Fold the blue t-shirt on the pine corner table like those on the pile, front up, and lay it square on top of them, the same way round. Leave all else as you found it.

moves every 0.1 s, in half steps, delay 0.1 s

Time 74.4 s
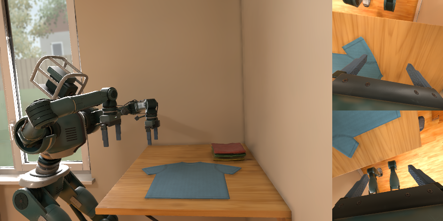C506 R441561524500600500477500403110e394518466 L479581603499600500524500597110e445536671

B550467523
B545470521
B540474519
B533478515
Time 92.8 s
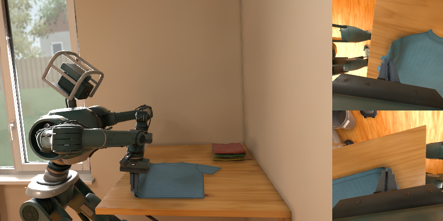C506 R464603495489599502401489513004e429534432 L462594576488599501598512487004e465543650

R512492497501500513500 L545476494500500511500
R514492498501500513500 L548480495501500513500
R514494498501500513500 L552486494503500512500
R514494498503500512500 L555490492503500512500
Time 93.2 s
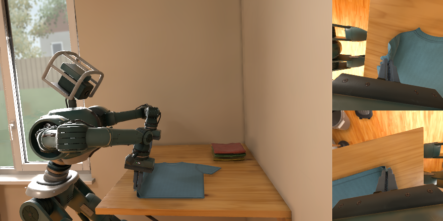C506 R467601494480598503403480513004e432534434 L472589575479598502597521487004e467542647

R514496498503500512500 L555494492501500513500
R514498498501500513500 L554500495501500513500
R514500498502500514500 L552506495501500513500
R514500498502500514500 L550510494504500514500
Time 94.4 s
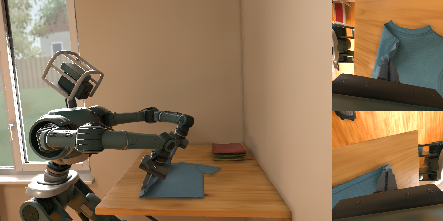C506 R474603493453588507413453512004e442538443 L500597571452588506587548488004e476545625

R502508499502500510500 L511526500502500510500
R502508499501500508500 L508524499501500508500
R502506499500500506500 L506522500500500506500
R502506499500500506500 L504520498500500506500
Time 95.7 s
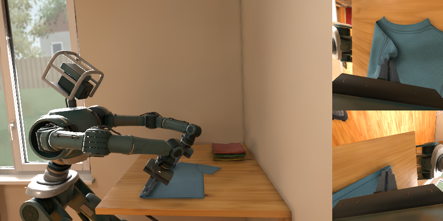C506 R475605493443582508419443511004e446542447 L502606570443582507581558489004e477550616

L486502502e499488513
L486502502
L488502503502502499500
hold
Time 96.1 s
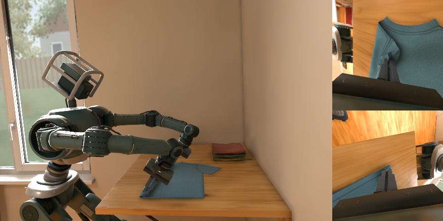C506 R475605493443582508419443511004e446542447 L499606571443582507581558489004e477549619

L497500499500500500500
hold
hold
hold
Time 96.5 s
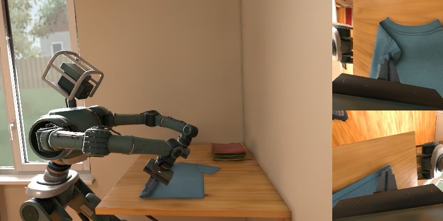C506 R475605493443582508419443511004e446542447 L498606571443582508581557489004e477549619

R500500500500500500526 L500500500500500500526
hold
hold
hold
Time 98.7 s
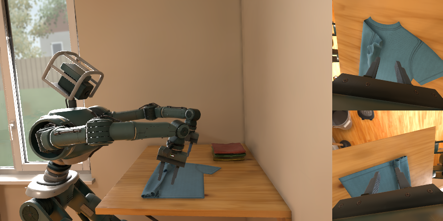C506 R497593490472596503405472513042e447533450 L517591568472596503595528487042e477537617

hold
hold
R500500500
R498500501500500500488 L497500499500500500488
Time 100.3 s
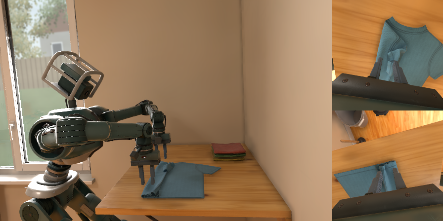C506 R477597494504600499401504513030e432530434 L488597571504600499599496486030e468534643

R462526507499500492500 L458532503500500494500
R474530505 L473536503
R484532503 L486538502
R492530501500500500500 L492534501500500500500
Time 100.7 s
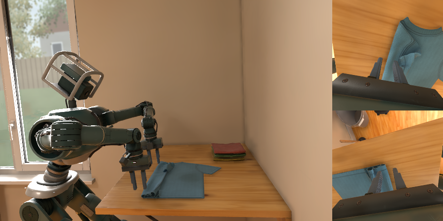C506 R469603495508600499401508513030e429532432 L480604571508600499599492487030e467536646

R496518500 L496520500
hold
L500500500
hold
R502500499 L503500501
R508500499 L511500500
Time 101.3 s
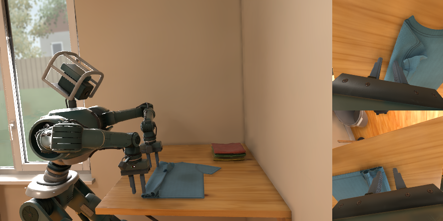C506 R468606495508600499401508513030e429533432 L479607571509600499599491487030e467539646

R514500498 L519500499
R519500499 L524500496501500502500
R520500496501500502500 L526500495
R520500496 L529500497
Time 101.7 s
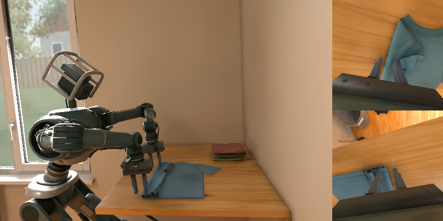C506 R471606495508600499401509513030e430534432 L482607571508600499599492487030e468539645

R523500497 L531502496499500503500
R523500497501500502500 L533502495
R523502497 L533500497
R523502497 L533500497
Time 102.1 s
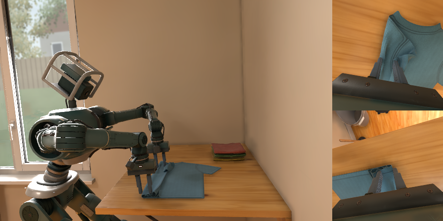C506 R476606494507600499401507513030e431534433 L489608570506600499599494487030e469540643

R524500496 L533500497501500502500
R523500497501500502500 L531500496
R521500498 L529500497e505492487
R518500497 L526500495e505492487
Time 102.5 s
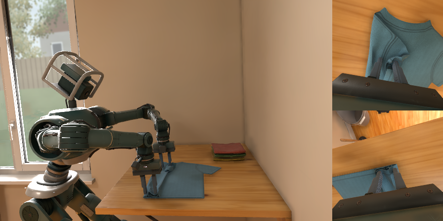C506 R481606493506600500401506513030e433534435 L496608569505600499599495487030e470540641

R516500497 L523500497500500500500e504498490
Re505494507 L513500499e504502494
R504500500 Le501500497
hold
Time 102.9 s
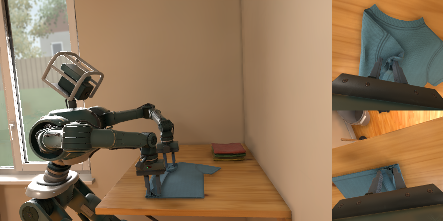C506 R484607493505600500401505513030e435534436 L500608569505600499599495487030e471539638

hold
hold
L500500500500500500470
hold
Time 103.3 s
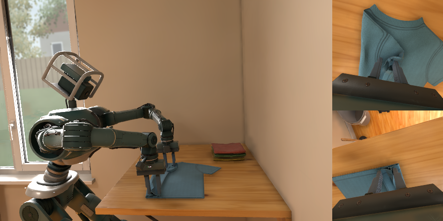C506 R484606493506600500401506513030e435534436 L500608569505600499599495487030e471539638

hold
hold
hold
hold
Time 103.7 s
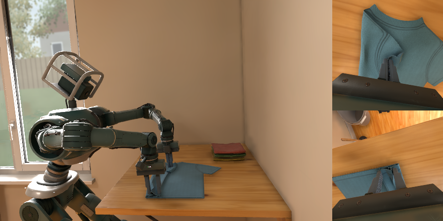C506 R484606493506600500401506513030e435534436 L500608569505600499599495487002e471539638

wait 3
R496502500499500503500 L504494500501500502500
R489502500500500504500 L511488500502500504500
R485502500500500504500 L514482498500500506500
R483502501500500504500 L514482498501500508500
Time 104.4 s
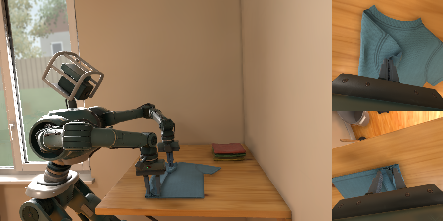C506 R483607493504600500401504513030e435534436 L502606569503600500599497487002e471539637

R480502500500500506500 L515482500502500510500
R478502500500500506500 L517484499502500510500
R477502503 L517490499502500510500
R477500503 L517496499502500510500
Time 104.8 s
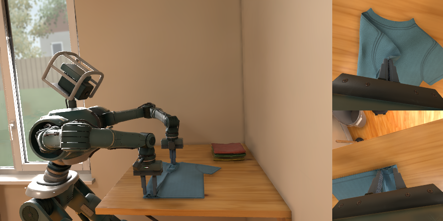C506 R479607493500600500401500513030e434534435 L505603568497600500599503487002e472538635

R479500502 L517502499502500510500
R479500502 L517502499502500510500
R477500503 L517502499500500511500
R479500502 L513504499500498511500
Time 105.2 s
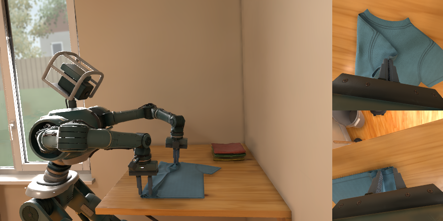C506 R474607494500600499401500513030e432534434 L508602568489599502599511487002e474539630

R482500503 L513506499501498508500
R484500503 L511508500501500508500
R486500502 L509508501501500508500
R488500503 L506508500
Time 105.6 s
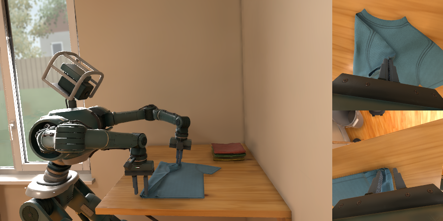C506 R470607494500600499401500513030e431534433 L511604568482598502598518487002e475541626

L504504500501500502500
R498500501
hold
hold
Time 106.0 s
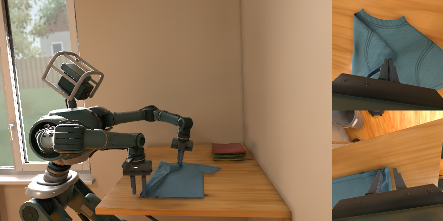C506 R469607494500600499401500513030e430534432 L512605568480598503597520487002e476542624

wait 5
R502500499500500500540 L504502498500500504500
R506500500500500500540 L506502500501500508500
R508502499500500500540 L508504499502500510500
R508502499500500500540 L511504500502500510500
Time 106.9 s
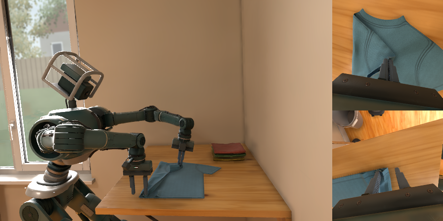C506 R469607494500600499401500513045e430534433 L513605568477597503596523488002e476543623

R510500498500500500536 L513504499502502510500
R513500499 L513504501503500512500
R513500499 L513506501501500513500
R511500500 L513506499501500513500
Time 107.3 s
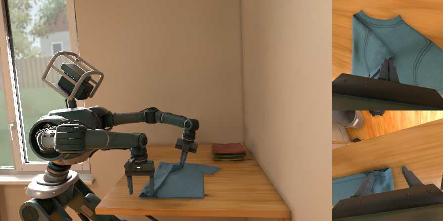C506 R471607494500600499401500513081e431535433 L515606568469595505594531488002e477545616

R510500498502500499500 L513504499501500513500
R510500498 L511502500502500510500
R508500499 L509504501501500508500
R506500500 L507502501501500508500
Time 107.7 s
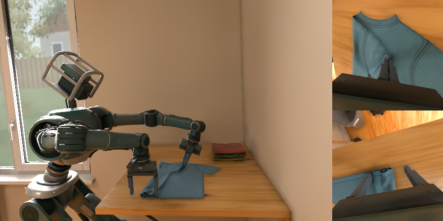C506 R474607494500600500401500513090e432535434 L518607568460592505591540488002e478548605

R504500500
hold
L500502500
hold
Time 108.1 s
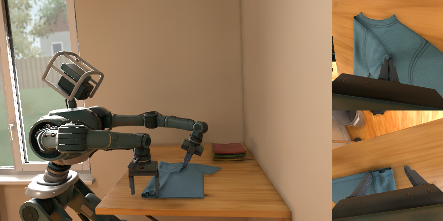C506 R475607494500600500401500513090e432535434 L519607568458590505590543488002e478549603

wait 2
L496500500
L492500501
L492500501
L492500501
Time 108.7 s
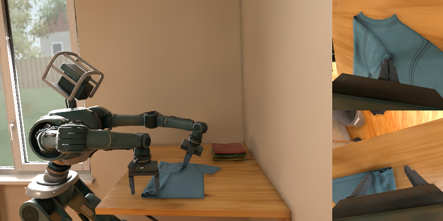C506 R475607494500600500401500513090e432535434 L518607568458590506590543488002e478549604

hold
hold
hold
L500500500502500499520
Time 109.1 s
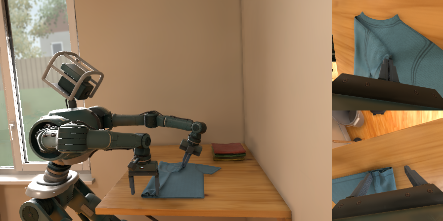C506 R475607494500600500401500513090e432535434 L517607568458590505590543488002e478548606

hold
hold
hold
hold
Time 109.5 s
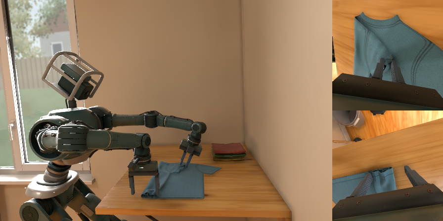C506 R475607494500600500401500513090e432535434 L517607568458591506590542488022e478548606

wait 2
R502486499e498486501 L508494499498500496500
R506472500 L517488499497500493500
R511460500 L525482498497500488500
R514460498 L529480497497500488500
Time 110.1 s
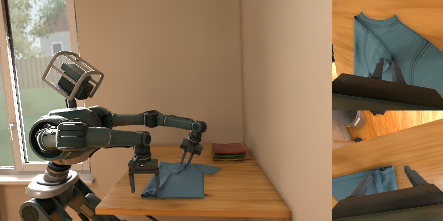C506 R475604494500600500401500513090e432533434 L519606568460592505591540488022e478547606

R520466496 L531480496498500486500
R524478496499500503500 L533482497497500484500
R533488495 L533480497497500482500
R542494496 L533480497498500479500
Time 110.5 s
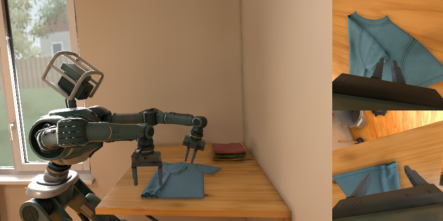C506 R480597493499600500401499513090e434530436 L526601567472596503595529487022e478544605

R547498493 L533482495498500479500e500476506
R553498491 L533484495499500481500
R557498491 L531486496497500482500
R562500491 L527490497497500482500
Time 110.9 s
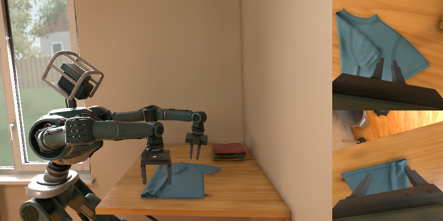C506 R489596492499600500401499513090e437531439 L532598566484599502598516487022e478540605

R560500492 L521492498497500484500
R555500492 L516494497498500486500
R546500491 L514498496499500487500
R538500493 L511498500499500492500
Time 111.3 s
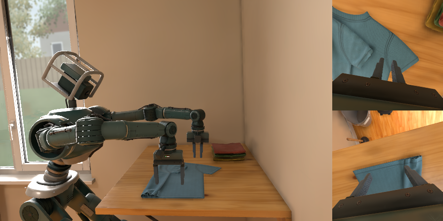C506 R502596490499600500401499513090e443532445 L537596565496600500599504487022e477539609

R523500497 L506500500498500496500
R508500499 L502500499499500498500
hold
hold
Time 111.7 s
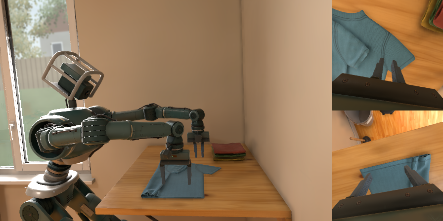C506 R507596489499600500401499513090e445533447 L538596565500600499599500487022e477538610

B501500500
B510500500
B525500500
B539500500
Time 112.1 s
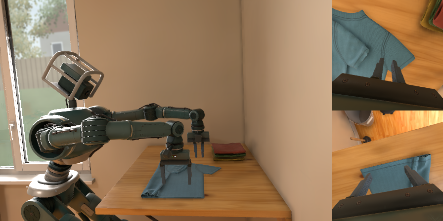C506 R508596489499600500401499513090e446533447 L539596565500600499599499487022e479538610

B545500500
B541500500
B528500500
hold
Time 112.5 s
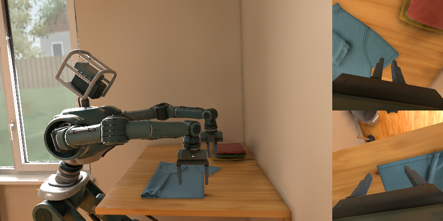C506 R525596487499600500401499513090e463533445 L557596563500600499599500487022e496538607

hold
hold
hold
hold
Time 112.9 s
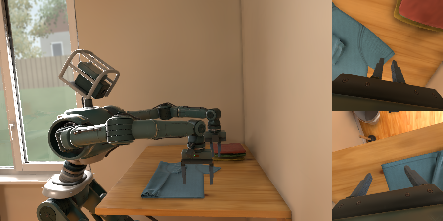C506 R527596486499600500401499513090e466533444 L559596562500600499599500487022e498538607

hold
R500506500500500500460 L500508500500500500510
R500516500500500500460 L500518500
R500524500500500500460 L500526500
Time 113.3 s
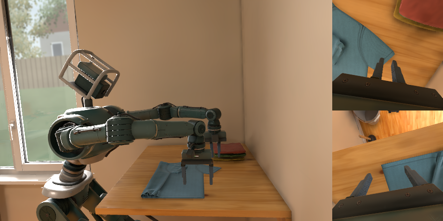C506 R528596486499600500401499513087e466533444 L559596562500600499599500487024e498539607

R500526500499500498460 L499530498
R500528500499500498463 L501532497
R498528501 L499530498
R498524501 L500526500502500499500
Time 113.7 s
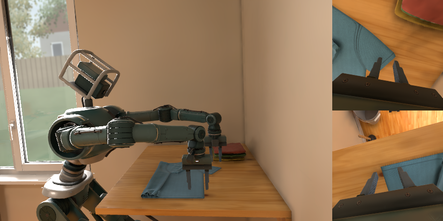C506 R528602486500600500401500513051e466535444 L559603562500600499599500487032e498542607

R501518502 L500520500
R500512500 L500512500
R500504500
L500500500
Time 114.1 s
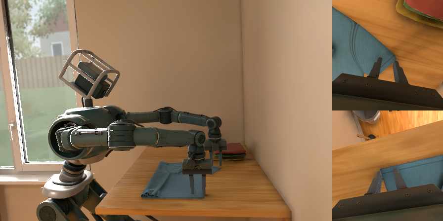C506 R528606487500600500401500513032e467537444 L559607562500600500599500487032e499544606

hold
R500500500
R500504500 L500504500
R500508500 L500508500
R500510500 L500510500
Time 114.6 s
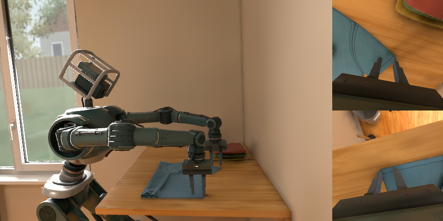C506 R528606487500600500401500513032e467537444 L559607562500600500599500487032e499544606

R500510500 L500508500
R500508500 L500508500
R498508501 L501510502
R498510501 L499510503
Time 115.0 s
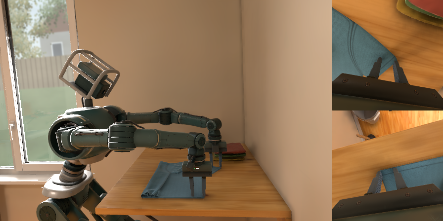C506 R528608487500600500401500513032e467539444 L559609562500600500599500487032e499546606

R500510500 L499510503
R500510500 L500510500499500503500
R500510500 L500510500
R500500500 L500500500500500500500
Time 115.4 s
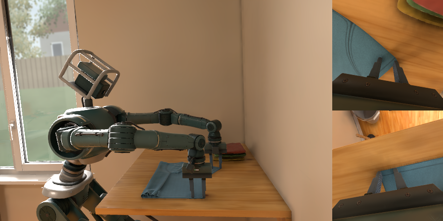C506 R527610487500600500401500513032e467539444 L559611563500600500599500487032e499546606

hold
L500500500
hold
hold
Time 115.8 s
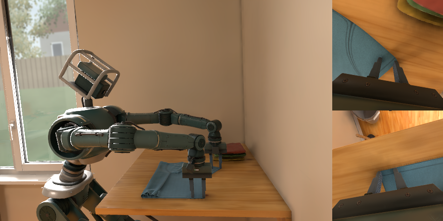C506 R527610487500600500401500513032e467539444 L559611563500600500599500487032e499546607

hold
hold
R499504498 L500504500
L500506500
R500506500 L500508500
hold
R500508500 L500508500
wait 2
R500508500500500500490 L500510500501500502490
hold
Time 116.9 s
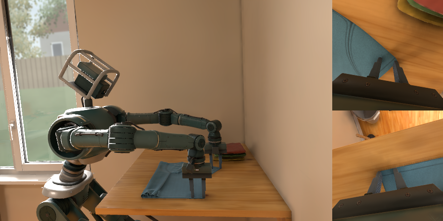C506 R527610487500600500401500513031e467539444 L559611563500600500599500487032e499547606

L500508500
L500508500500500500500
hold
hold
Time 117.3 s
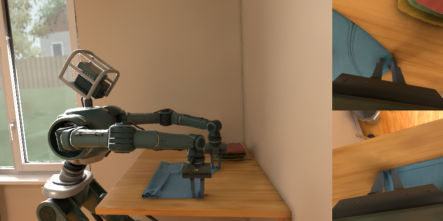C506 R527610487500600500401500513022e467539444 L559611562500600500599500487022e499547606

R501508497500500500490 L500508500500500500490
hold
L500510500
R502506499500500500497
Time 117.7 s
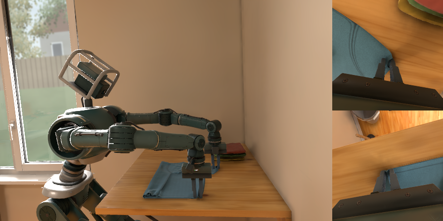C506 R527610487500600500401500513013e467539444 L559611562500600499599500487013e499547607

L500508500
hold
hold
R502508499500500500495 L500508500501500502494
R502508499500500500495 L500510500501500502494
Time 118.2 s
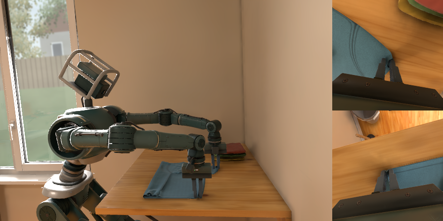C506 R527610487500600500401500513005e467539444 L559611562500600500599500487012e499547606

L500510500500500500494
hold
L500508500
R500508500500500500490
